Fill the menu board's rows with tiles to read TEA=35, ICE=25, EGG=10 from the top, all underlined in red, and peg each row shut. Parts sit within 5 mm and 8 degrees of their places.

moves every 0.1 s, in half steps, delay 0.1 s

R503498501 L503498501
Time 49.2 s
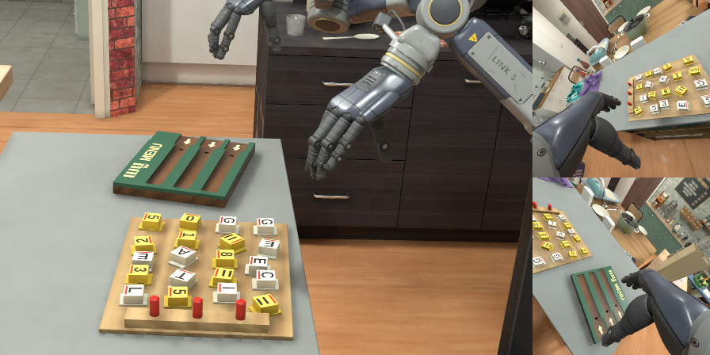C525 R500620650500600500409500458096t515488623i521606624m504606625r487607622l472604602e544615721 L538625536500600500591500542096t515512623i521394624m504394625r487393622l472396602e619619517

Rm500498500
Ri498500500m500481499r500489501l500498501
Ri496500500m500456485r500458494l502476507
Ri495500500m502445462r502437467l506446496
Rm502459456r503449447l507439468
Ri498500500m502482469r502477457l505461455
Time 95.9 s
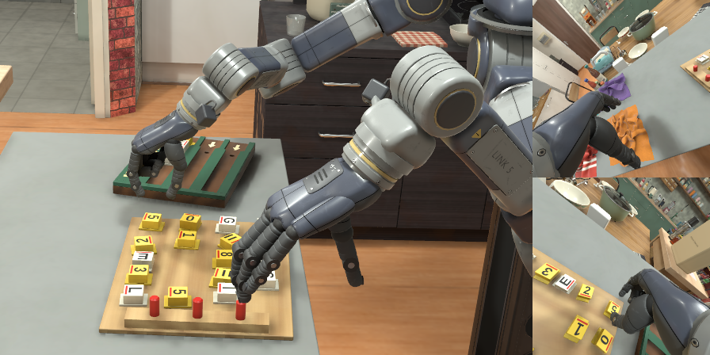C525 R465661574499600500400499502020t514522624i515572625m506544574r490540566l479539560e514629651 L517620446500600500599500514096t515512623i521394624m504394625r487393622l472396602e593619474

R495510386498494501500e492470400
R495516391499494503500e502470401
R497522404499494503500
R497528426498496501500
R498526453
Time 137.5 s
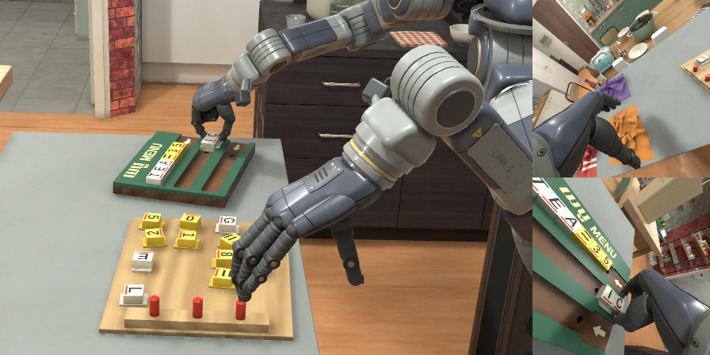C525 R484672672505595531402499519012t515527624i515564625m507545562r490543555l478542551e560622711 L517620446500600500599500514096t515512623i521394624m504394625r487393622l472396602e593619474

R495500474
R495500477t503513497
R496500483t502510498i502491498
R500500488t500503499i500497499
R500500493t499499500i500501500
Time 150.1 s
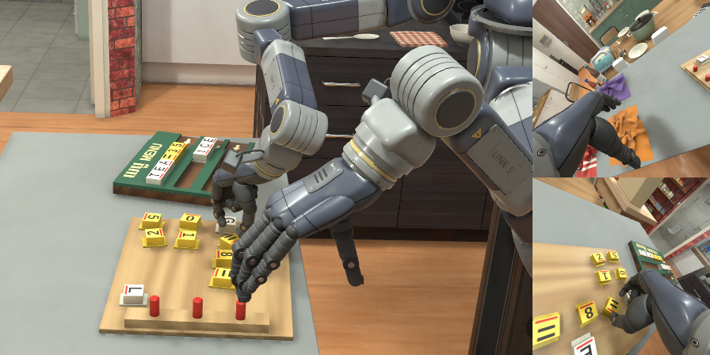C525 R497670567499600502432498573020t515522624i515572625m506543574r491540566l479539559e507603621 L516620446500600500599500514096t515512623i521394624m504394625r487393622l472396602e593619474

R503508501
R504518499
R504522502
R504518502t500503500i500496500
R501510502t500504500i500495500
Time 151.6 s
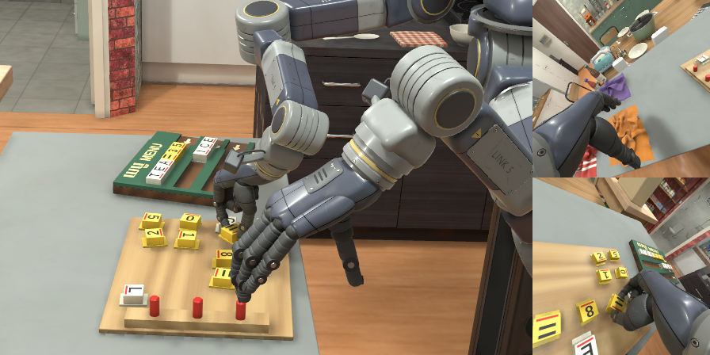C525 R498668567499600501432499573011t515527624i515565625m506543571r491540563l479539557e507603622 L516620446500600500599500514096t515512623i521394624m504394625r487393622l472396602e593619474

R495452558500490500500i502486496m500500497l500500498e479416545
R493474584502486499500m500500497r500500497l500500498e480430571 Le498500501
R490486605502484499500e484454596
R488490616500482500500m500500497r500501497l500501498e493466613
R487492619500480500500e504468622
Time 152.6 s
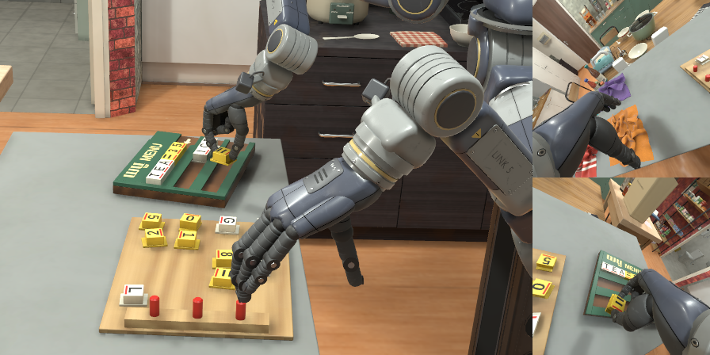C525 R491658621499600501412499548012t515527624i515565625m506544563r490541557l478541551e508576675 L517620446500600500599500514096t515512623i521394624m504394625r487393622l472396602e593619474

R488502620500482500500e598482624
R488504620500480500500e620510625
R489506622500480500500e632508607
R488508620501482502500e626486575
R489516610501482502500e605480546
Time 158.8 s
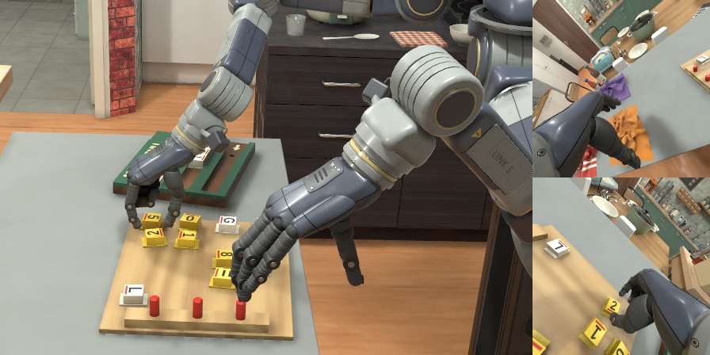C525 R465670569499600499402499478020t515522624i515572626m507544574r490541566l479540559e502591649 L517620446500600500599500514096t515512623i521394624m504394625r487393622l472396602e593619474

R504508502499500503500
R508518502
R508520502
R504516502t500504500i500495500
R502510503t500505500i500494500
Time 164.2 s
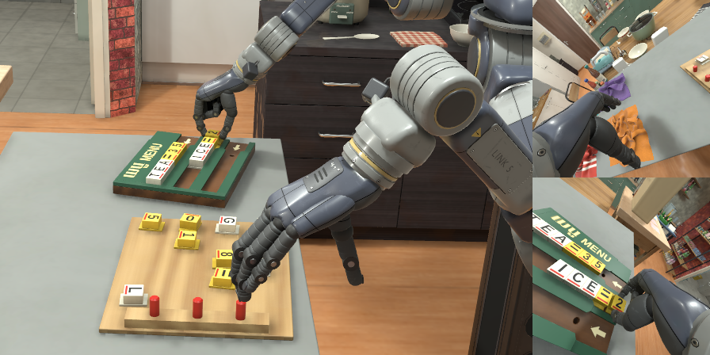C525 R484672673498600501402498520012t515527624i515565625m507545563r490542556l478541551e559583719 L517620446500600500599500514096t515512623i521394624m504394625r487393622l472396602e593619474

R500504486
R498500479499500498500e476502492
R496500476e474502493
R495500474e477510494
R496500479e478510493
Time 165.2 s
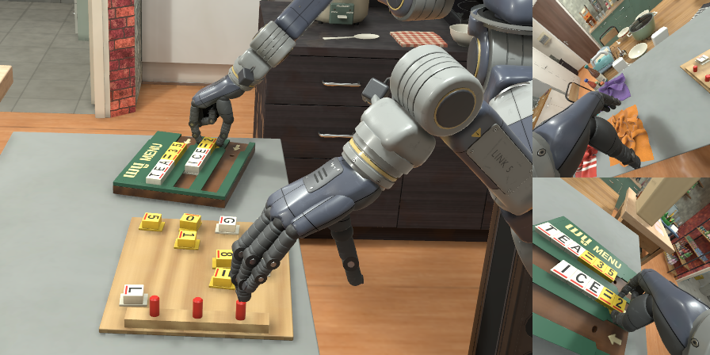C525 R483672665499600500402499520015t515526624i515567626m507545563r490542556l478541551e551586717 L516620446500600500599500514096t515512623i521394624m504394625r487393622l472396602e593619474

Rt500496500i500503500
Rt500498500i500503500m500499504r500499502l500499502
R501492502m500500506r500498506l500498505
R501478502m499500506r500499506l500499504
R499466491m499500506
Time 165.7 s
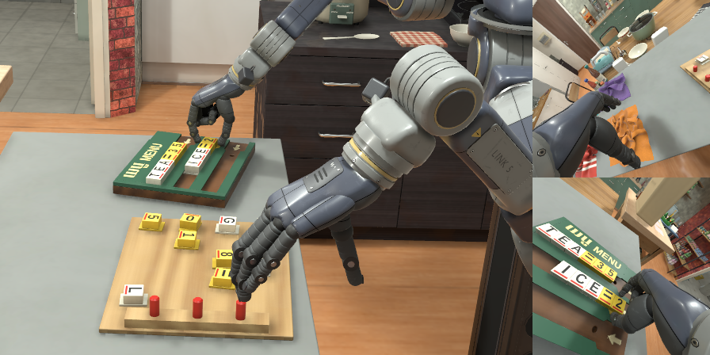C525 R483671665499600500402499520020t515522624i515571625m507544568r490540560l478540554e551585717 L516620446500600500599500514096t515512623i521394624m504394625r487393622l472396602e593619474

R496460476m500499504r500500502l501499503
R490464452500498500500m500499504r500500502e456480481
R485476426500496500500m500500502r500500502l501499503e433494470
R480486408500496500500m500500502r500500502e414510456
R475492397500496500500r500500502e407522446
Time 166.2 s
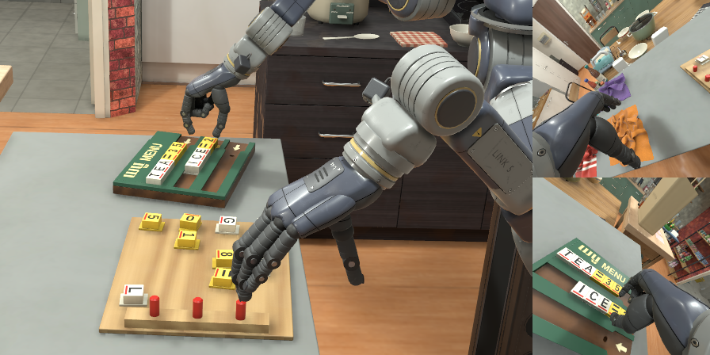C525 R480663652499600501402499518020t515522624i515572626m506543573r490540564l479539558e543581713 L517620446500600500599500514096t515512623i521394624m504394625r487393622l472396602e593619474

R475494392500496500500l500500501e407524434
R476496394500496500500e412520424
R476496394500494500500e421522420
R476498391498494501500e428520416
R476502391498496501500e436520406
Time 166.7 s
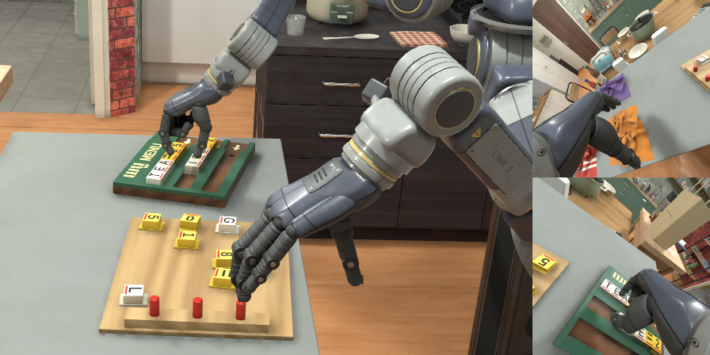C525 R472662621499600501401499513020t515522624i515572626m507543574r490540566l478539559e519586694 L516620446500600500599500514096t515512623i521394624m504394625r487393622l472396602e593619474

R475502392500496500500e445518405
R477508396500494500500e454516401
R476514398
R480520411498496501500
R487526432498496501500
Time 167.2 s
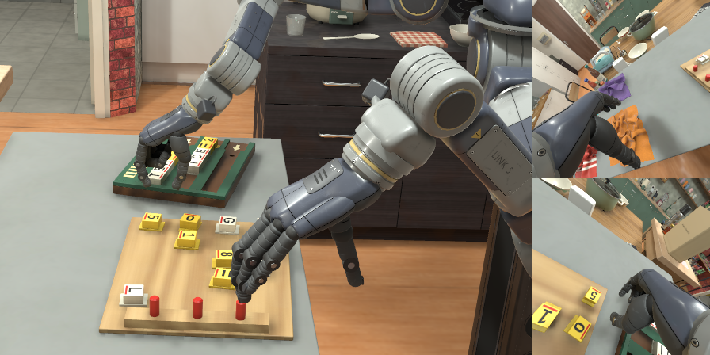C525 R465664591499600501400499509020t515522624i515572626m507543574r490540566l478539559e505592667 L517620446500600500599500514096t515512623i521394624m504394625r487393622l472396602e593620474

R491524458e493518452
R497518481e497508473
R499510496
R501504502
hold
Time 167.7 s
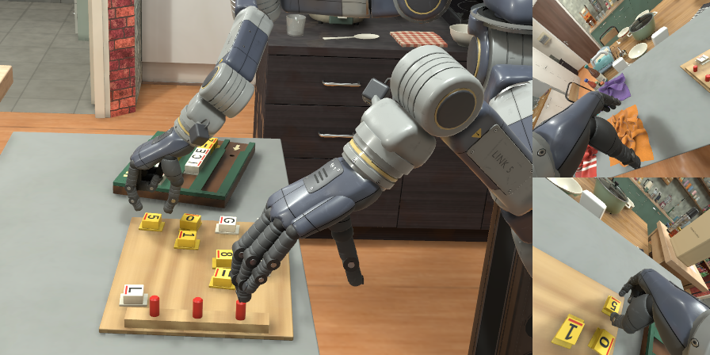C525 R464670583499600500400499508020t515522624i515572626m507543574r490540566l478539559e503596656 L517620446500600500599500514096t515512623i521394624m504394625r487393622l472396602e593619474

hold
hold
hold
R502498503
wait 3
R501506502500498500500
R499512503
R501516504
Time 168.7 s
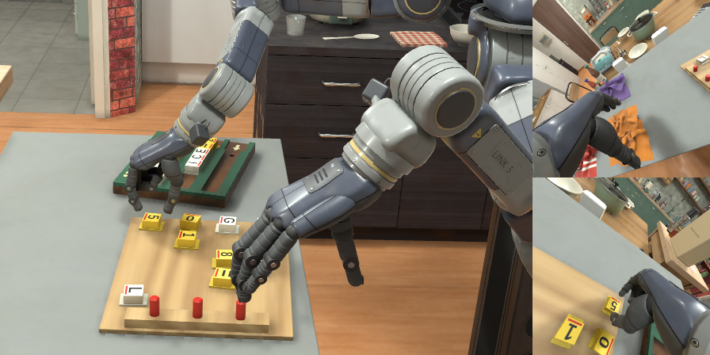C525 R464670583499600500400499507020t515522624i515572626m507543574r490540566l478539559e503596656 L517620446500600500599500514096t515512623i521394624m504394625r487393622l472396602e593619474

R501516504t500504500i500495500
R501512502i500494500
R503506501t500504500i500494500
Rt500504500i500495500
Rt500499500i500498500
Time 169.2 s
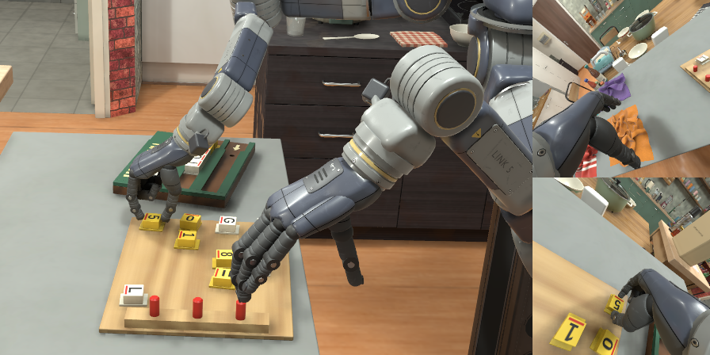C525 R463674583499600500400499507014t515526624i515567626m507543574r490540566l478539559e503599656 L517620446500600500599500514096t515512623i521394624m504394625r487393622l472396602e593619474

Rt501504499i501494498m500500499
Rt501510498i502489497m500500497r500500497l501501498
R501496502t501515497i502486496
R501480502t501514496m500500497r500500497l501501497
R501460502499498503500t501515496i502486496m500500497r500500497e497474502
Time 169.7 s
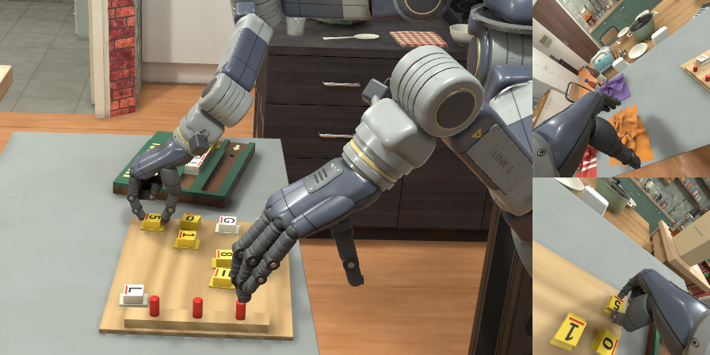C525 R463674583499600500400499507012t515526624i516565625m507543572r490540564l479539558e503599656 L516620446500600500599500514096t515512623i521394624m504394625r487393622l472396602e593619474

R502446503501492502500m500500497l500500498
R502442503500484500500m500500497r500500497l500500498
R501460502500470500500m500500497l500500498
R502482503500458500500m500500497r500501497l500501498
R502494503500446500500e511486546
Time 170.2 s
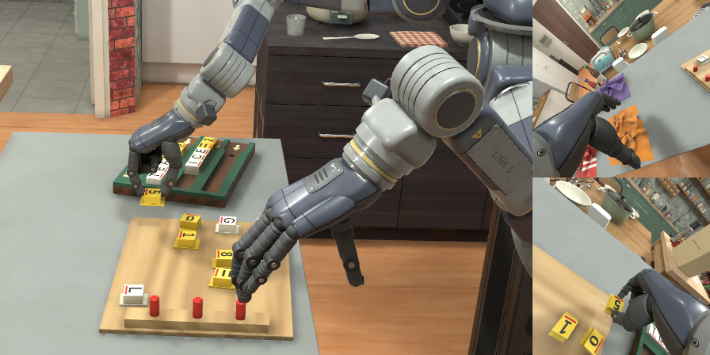C525 R463662583498600500400498494012t515527624i516565625m507544567r490540560l479540554e503591661 L517620446500600500599500514096t515512623i521394624m504394625r487393622l472396602e593619474

R501498502500438500500m500500497r500501497l500501498
R501500502499436498500e513488542
R502498503499436498500
R502498503498438501500m500501499r500501499l500501499
R502498503498442501500e505490516 Le497500499
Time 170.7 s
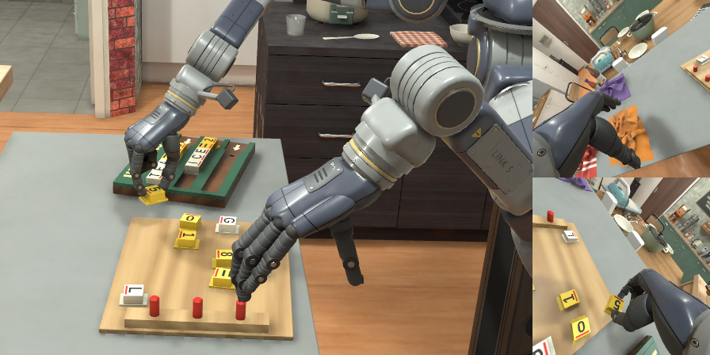C525 R463661583499600500420499441012t515527624i516565625m507544564r490541557l478541552e506588672 L516620446500600500599500514096t515512623i521394624m504394625r487393622l472396602e593619474

R503498508500444500500
R503496515500444500500
R508496531500440500500
R515494555500436500500
R522490581497434499500e530548542
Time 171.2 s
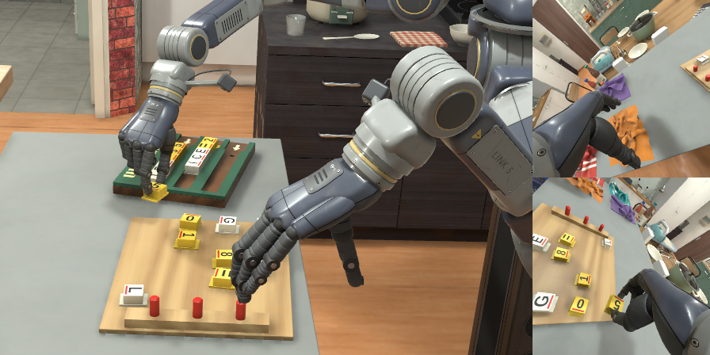C525 R464661586499600499462499407012t515527624i516565625m507545563r490542556l478542551e509593679 L517620446500600500599500514096t515512623i521394624m504394625r487393622l472396602e593619474

R529490603497434499500e531530544
R531490616500434500500e532520541
R530492619500434500500e525512531
R530496619502434499500e516500521
R531498621502434499500e511490517
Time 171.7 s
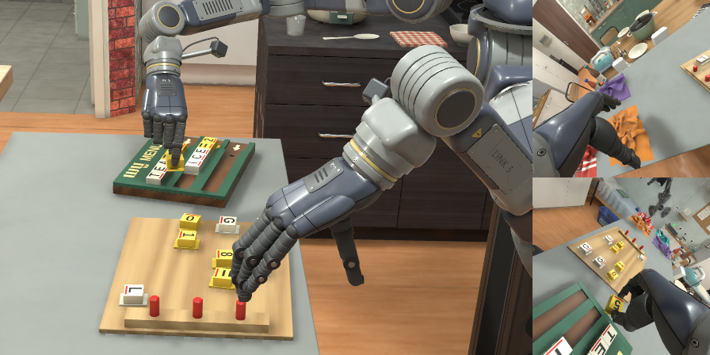C525 R470658614500600497523497403012t515527624i516565625m507545563r490542556l478542551e518602691 L517620446500600500599500514096t515512623i521394624m504394625r487393622l472396602e593619474

R531500621502432499500e509484513
R531502621503432501500e505476511
R530502622504434499500e503476508
R531504621504434499500e507480510
R529510617504436499500t503514496r499501500e507482510
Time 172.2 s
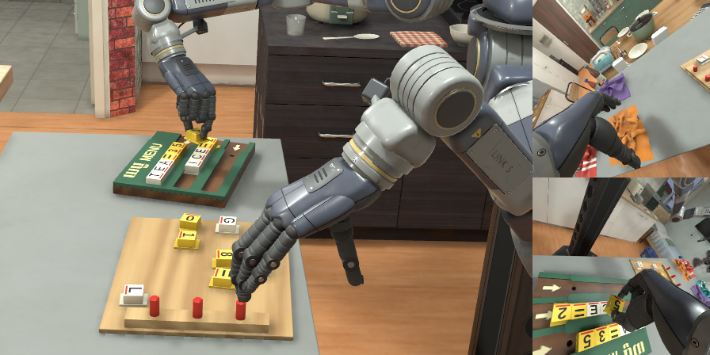C525 R478658646501600497576497435012t515527624i516565625m507545563r490542556l478542551e521598696 L517620446500600500599500514096t515512623i521394624m504394625r487393622l472396602e593619474

R528520608503442498500e505488508
R523528590503452498500
R516534564504466499500
R510536537503480501500
R505528516
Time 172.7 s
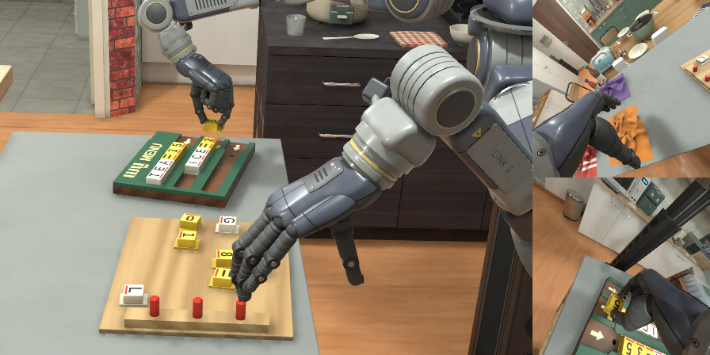C525 R484665672502600498597497477012t516527624i516565625m507545563r490543556l478542551e524596699 L517620446500600500599500514096t515512623i521394624m504394625r487393622l472396602e593619474

R503516505503498501500t500514497
R501506502
hold
hold
hold
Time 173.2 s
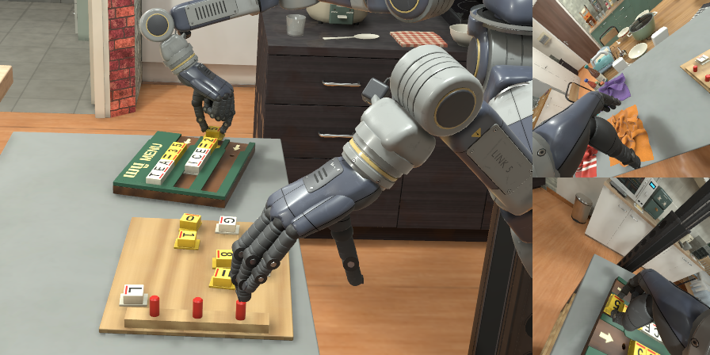C525 R484669674502600500598498481012t516527624i516565625m507545563r490543556l478542551e524598699 L517620446500600500599500514096t515512623i521394624m504394625r487393622l472396602e593619474

hold
hold
R502500499
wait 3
R501502497
R499506496500498500500
R501508497
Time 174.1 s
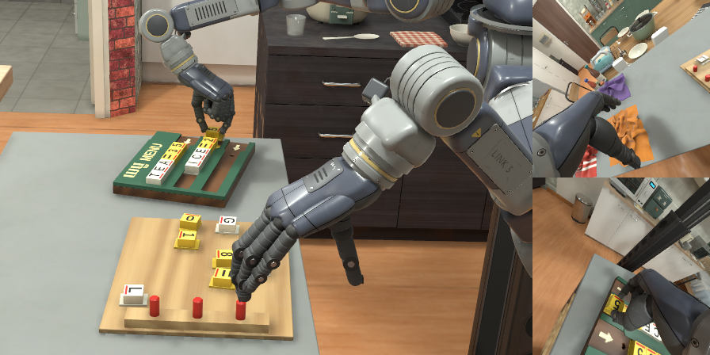C525 R484669673502600500598498481012t516527624i516565625m507545563r490543556l478542551e524598698 L517620446500600500599500514096t515512623i521394624m504394625r487393622l472396602e593619474

R503508498
R503506498
R504504495
R502502489
R500500481
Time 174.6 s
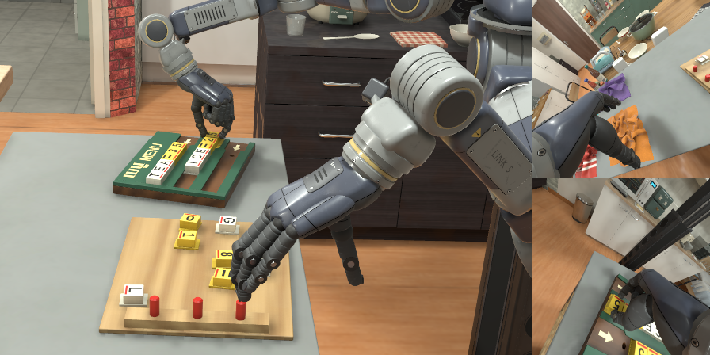C525 R484671672502600500598498482012t516527624i516565625m507545563r490543556l478542551e524600698 L517620446500600500599500514096t515512623i521394624m504394625r487393622l472396602e593619474

R496500476t500513496i501487496
R495500474e485498484
R495500474e485494484
R496498476t501514496i502487496e492500488
R498498479e493504490
